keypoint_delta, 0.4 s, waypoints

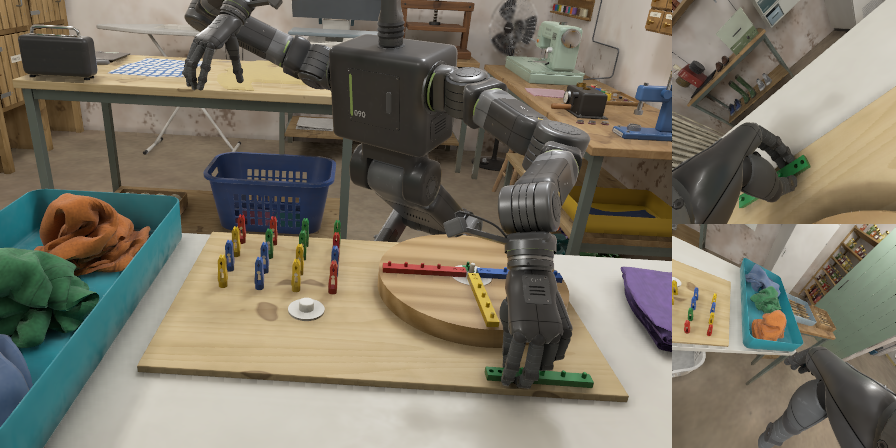R -245 237 1235, 0 100 0, -62 0 -78, 96, tips 15 -12 123, 21 106 124, 4 106 125, -13 107 122, -28 104 102. L 260 482 594, 0 100 0, 4 0 100, 15, tips 15 -28 125, 24 -58 126, 6 -58 126, -10 -40 66, -21 -39 60. Base. Camera 510, 2 42 91, 100 -4 0

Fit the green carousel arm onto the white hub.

R500500499501500500501500500 L500488500500499487501499516t502479493i498508497m500508495r500500497l501500497 B500500500
